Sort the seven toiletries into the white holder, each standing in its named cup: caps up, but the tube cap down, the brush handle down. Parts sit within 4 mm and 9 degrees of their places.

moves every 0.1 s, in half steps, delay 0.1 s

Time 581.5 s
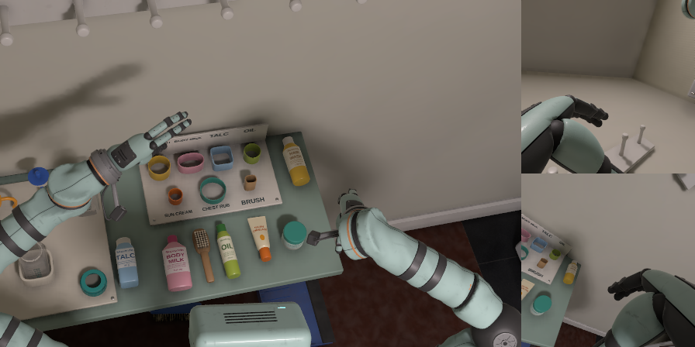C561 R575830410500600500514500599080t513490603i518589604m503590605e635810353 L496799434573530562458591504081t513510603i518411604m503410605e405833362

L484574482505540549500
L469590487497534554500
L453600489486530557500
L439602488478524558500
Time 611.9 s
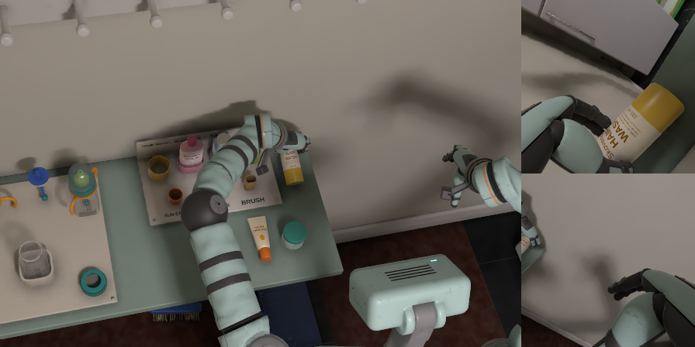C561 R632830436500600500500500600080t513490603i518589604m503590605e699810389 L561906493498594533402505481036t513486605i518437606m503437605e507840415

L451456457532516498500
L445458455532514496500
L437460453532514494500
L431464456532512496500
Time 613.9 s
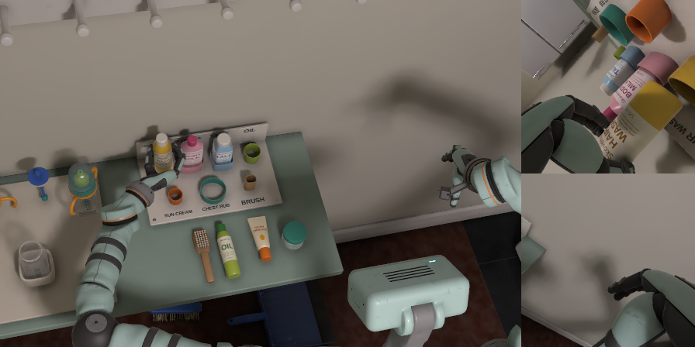C561 R631830436500600500500500600080t513490603i518589604m503590605e699810389 L488890479491501600400501491036t513486605i518438606m503437605e465866363

hold
L502496499
L503496497500498500500
hold
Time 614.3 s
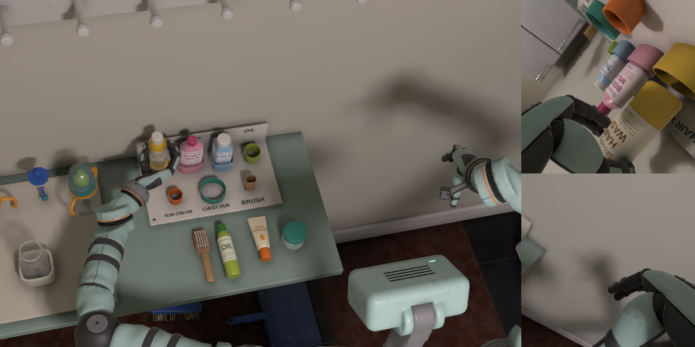C561 R631830436500600500500500600080t513490603i518589604m503590605e699810389 L486890481491495599400500491036t513486605i518438606m503437605e465871364

hold
L504502499501500504500
L506510501500500506500
L504518499
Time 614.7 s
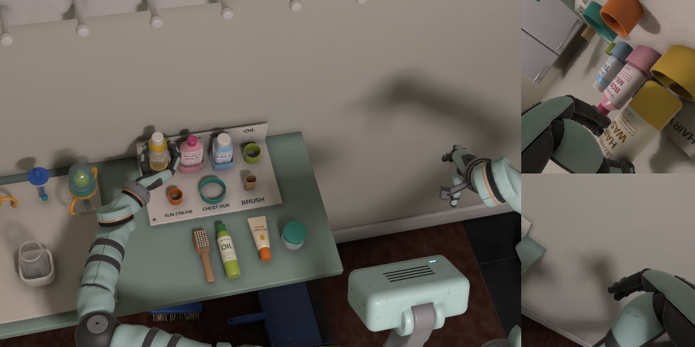C561 R631830436500600500500500600080t513490603i518589604m503590605e699810389 L486891481490494599400498490036t513486605i518438606m503437605e465871364

L503522497
L503524497
L502524499
L502518499
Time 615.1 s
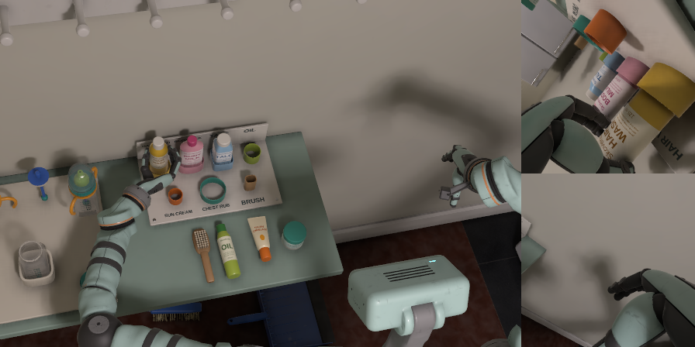C561 R631830436500600500500500600080t513490603i518589604m503590605e699810389 L486898481491494599400498490036t513486605i518438606m503437605e466876365

L503512497
L503508497
hold
hold
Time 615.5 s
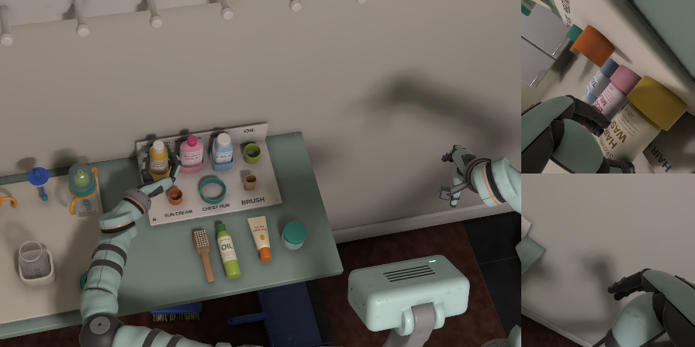C561 R631830436500600500500500600080t513490603i518589604m503590605e699810389 L486900481490495599400498490036t513486605i518438606m503437605e467878366

hold
hold
hold
L505494497
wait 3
L502498499t500488498i499507499m500504499
Lt499500500i500501500m500501500
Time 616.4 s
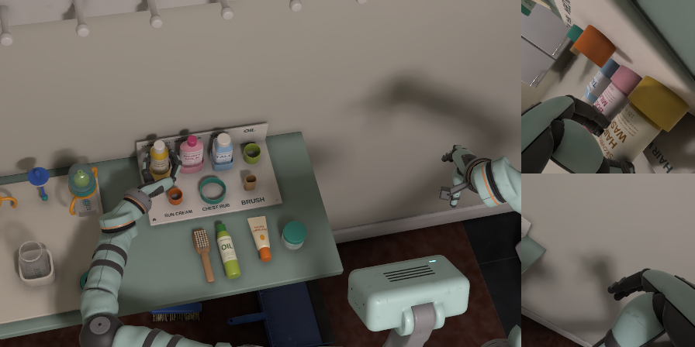C561 R631830436500600500500500600080t513490603i518589604m503590605e699810389 L487900481490495599400498490036t514486605i518438606m503437605e467878366

Lt500501500i500499500m500499500
Lt500501500i500498500m500498500
Lt500501500i500498500m500497500
L501496494498500500500t500502500i500497500m500497500
L502494482492498500500t500507500i500492500m500492500
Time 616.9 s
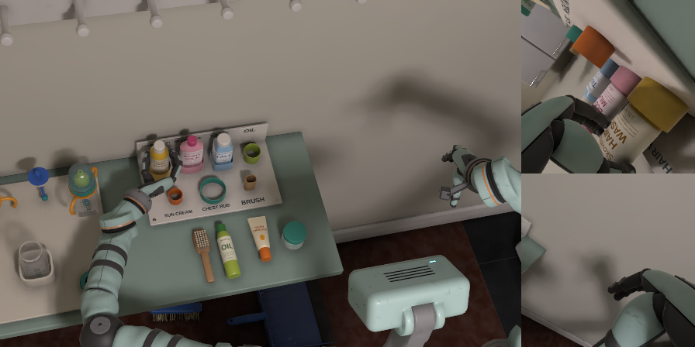C561 R631830436500600500500500600080t513490603i518589604m503590605e699810389 L487900481490495599400498490042t513489605i518435606m503435606e467878365

L506492467484498498500
L510492459474496496500t500504500m500495500
L514492460468492496500
L520494462466490496500t500499500
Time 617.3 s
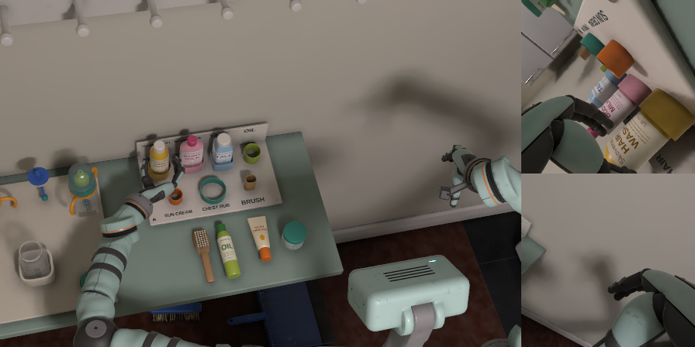C561 R631830436500600500500500600080t513490603i518589604m503590605e699810389 L488900475487510599401498488055t513495605i518428606m503428606e464867360

L522494460466488496500
L526496461466486496500
L528496462466486496500
L531496460468486496500
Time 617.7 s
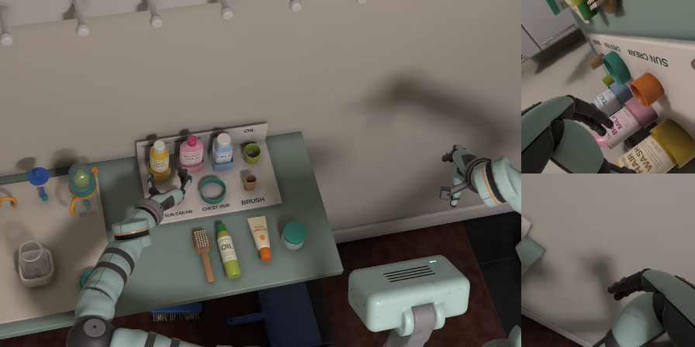C561 R631830436500600500500500600080t513490603i518589604m503590605e699810389 L492901467479535591402497478054t513494605i518427606m503428606e464852357

L533496459468486496500
L534496461468484496500
L534494461468484494500
L535496457467488492500
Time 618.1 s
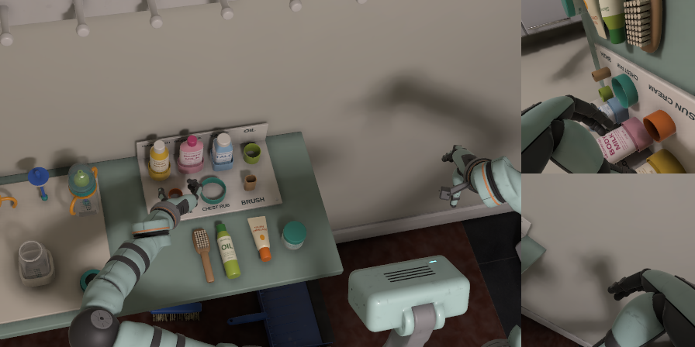C561 R631830436500600500500500600080t513490603i518589604m503590605e699810389 L499902459470557577406494467054t513494605i518427606m503428606e467841357

L537500458466490489500
L538500462466490487500
L537498466467492485500
L536498470467496484500
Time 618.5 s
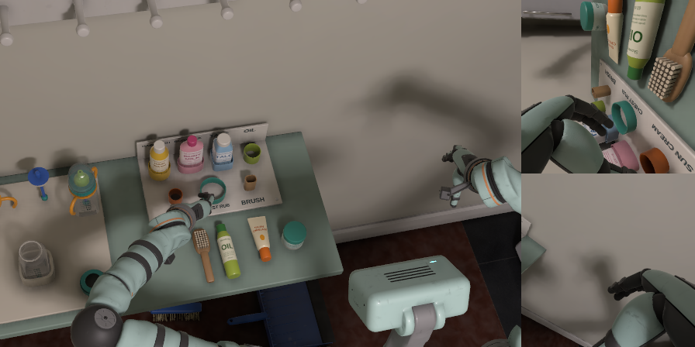C561 R631830436500600500500500600080t513490603i518589604m503590605e699810389 L506903451470576557408492462054t513494605i518427606m503428606e467839357

L536498470467498484500
L534500471467500484500
L532498471467504482500
L532498473467506482500
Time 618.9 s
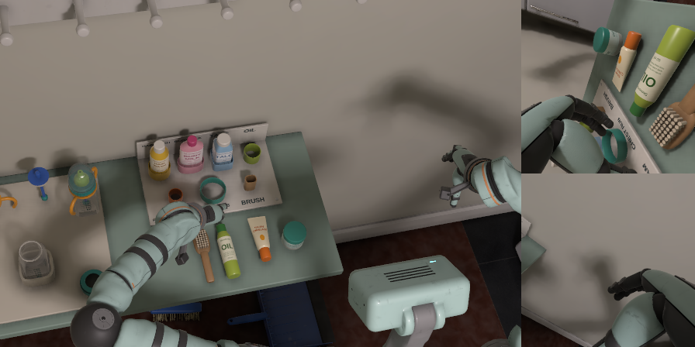C561 R631830436500600500500500600080t513490603i518589604m503590605e699810389 L514904444479591536407494463054t513494605i518427606m503428606e466844360

L531500475467506482500
L529500476469506482500
L527500476469508484500
L526498480467508485500
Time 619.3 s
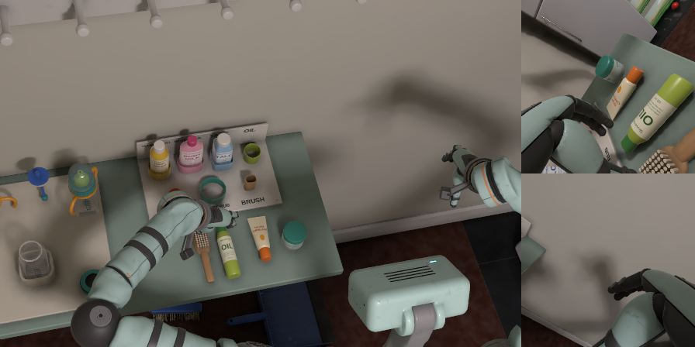C561 R631830436500600500500500600080t513490603i518589604m503590605e699810389 L520904439492598516405498468054t513494605i518427606m503428606e466849363

L523498483466508487500
L520498484468506488500
L517500488467502490500
L515500489471500493500
